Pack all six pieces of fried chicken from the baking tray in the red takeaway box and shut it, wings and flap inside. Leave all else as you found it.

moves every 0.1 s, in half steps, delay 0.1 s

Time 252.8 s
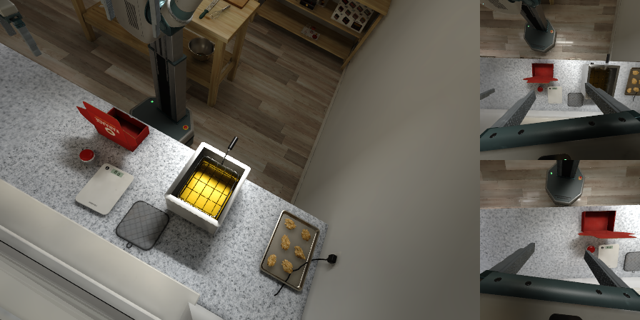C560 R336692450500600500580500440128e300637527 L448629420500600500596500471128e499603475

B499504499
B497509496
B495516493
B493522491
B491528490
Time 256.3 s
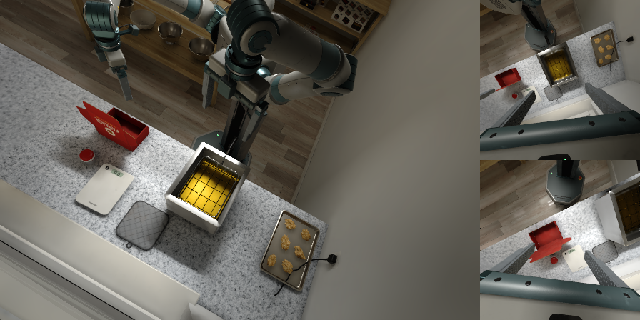C560 R427691417500600500549500413128e425637502 L518629345500600500576500435128e586603375

hold
hold
R495502511 L523524498500492500500
R481508526 L541552494500482500500
R464514542500502500500 L565584490500470500500
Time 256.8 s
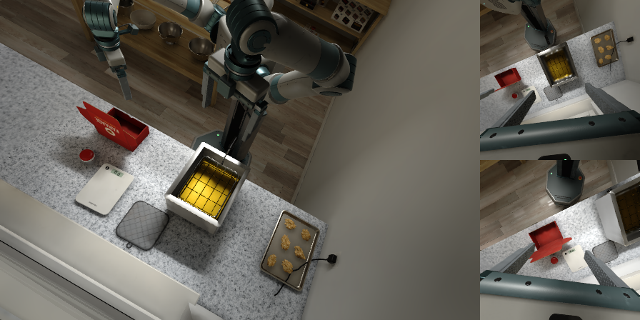C560 R427692418500600500550500413128e424637503 L520632344500600500578500437128e591605374

R456516553 L580604487500464500500
R447520561500504500500 L588616485500460500500
R444522564 L591622484500460500494e606574473
R442524566500504500500 L591622482500460500500e600570486
R439524567500504500500 L589622482500460500489e596558504
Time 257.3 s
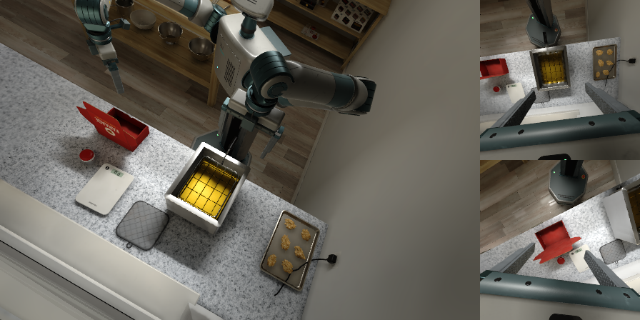C560 R416696429500600500548500412128e418642515 L537656340500600500592500462122e615619369

R439524569 L591622484500460500500e591562507
R439524569500504500500 L591622484500460500493e588572504
R441524568500504500500 L591622484500460500500e582580502
R442524566 L591622482500460498494e576574509
R440524565500504502500 L592622480500460498500e572564518
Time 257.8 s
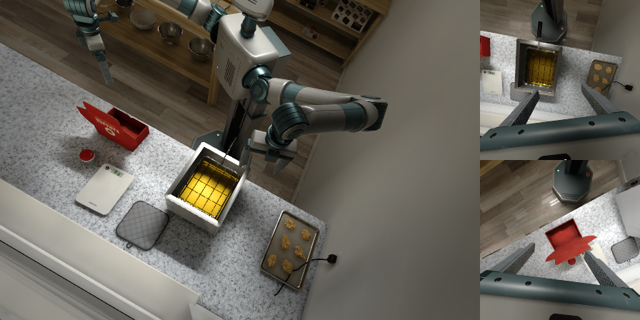C560 R402702444500600500545500411128e413647529 L557684336499600500600501492102e636635371

R439524567 L589622482499460498493e565552529
R439524569500504500500 L589622482499460498500e559540536
R441524570500504500500 L591622484499460498493e550530540
R439524569500504500500 L593620483500458498500e543522540
R439526567501504502500 L593622483500458500493
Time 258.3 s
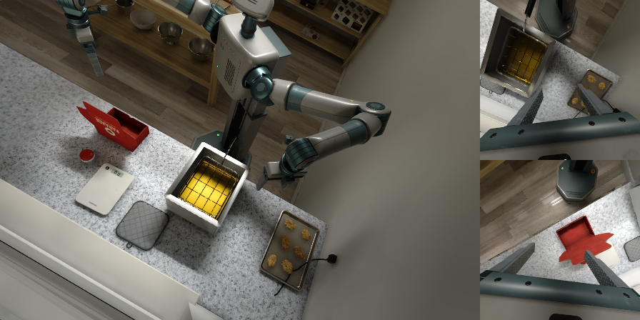C560 R389707458500600500543500410128e410652541 L577711331500600500597500523088e649645379

R440524565501504502500 L594622481498458500500
R442524566500504500500e496518540 L592624480499458498493
R442524566500504500500 L592622480499458498500
R439524567500504500500 L592622480500458498495
R439526567 L592620480498458500500
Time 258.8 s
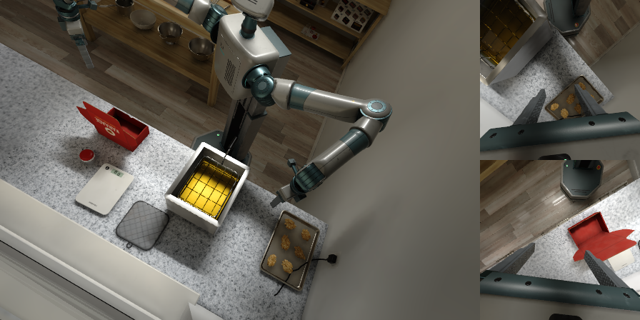C560 R376713472500600500540500408128e409656550 L597739326500600500585500553069e655650384

R439524567500504502500 L591622482498458500500
R441524568500504502500 L591622482498458500500
R441522568 L589622482498460500500
R441524568500504500500 L589624482499460498500e504548476
R445522562 L585622482499460498500
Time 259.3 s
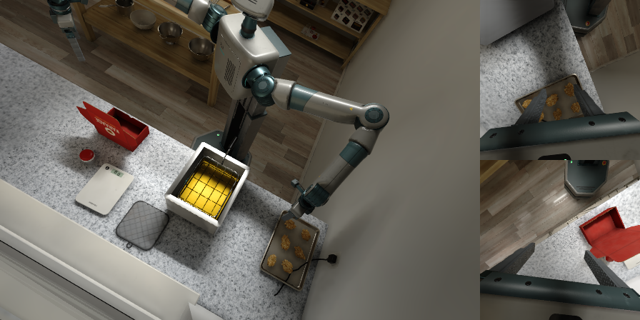C560 R362719486500600500538500407128e408662557 L617767321499600500564500577069e657657382

R453520554e499510512 L574612484500464498500
R462516544501502502500 L563592487498472500500
R473510532 L541562492498482500500
R484504521 L521532497
R493502513
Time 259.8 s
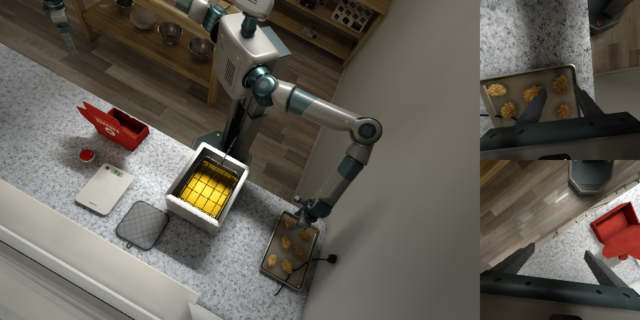C560 R353723495500600500536500407128e408663560 L630788318500600500546500589069e657666377

L501500502
L501498502
hold
hold
hold
hold
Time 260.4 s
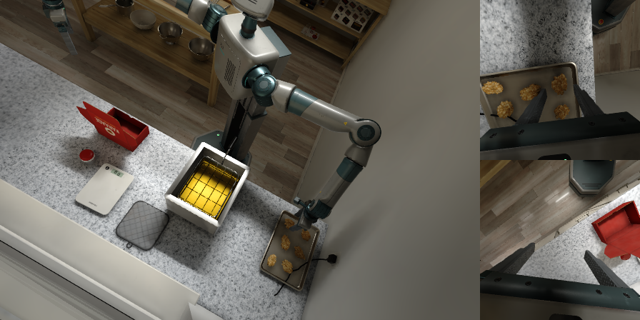C560 R352723496499600500536501407128e408664560 L631789317500600500545500589069e656666377

R503498505
R502498507
hold
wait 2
L500520502500508500497
L498542500500514500500
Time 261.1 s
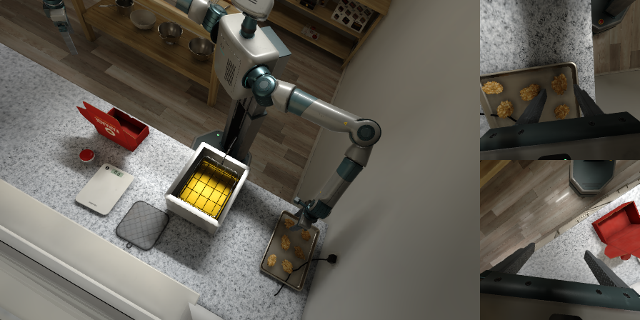C560 R353723496499600500536501407128e409663560 L631789317500600500545500589069e656666376

L498562500500514500500
L498564500
L500548502
L501528502
L501510504
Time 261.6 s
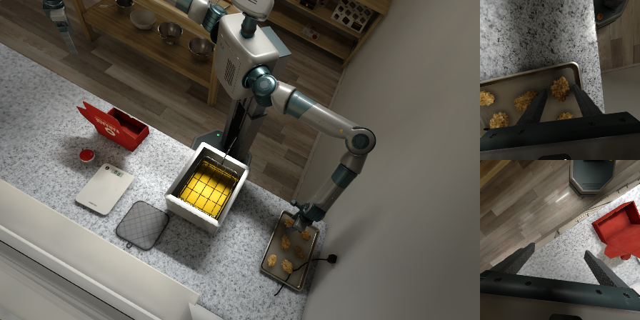C560 R352723496499600500536501407128e409664560 L630801317500600500551500586066e653672371

L501502504500500500497
R501498504
L500498502500500500497
hold
L501498502500500500497
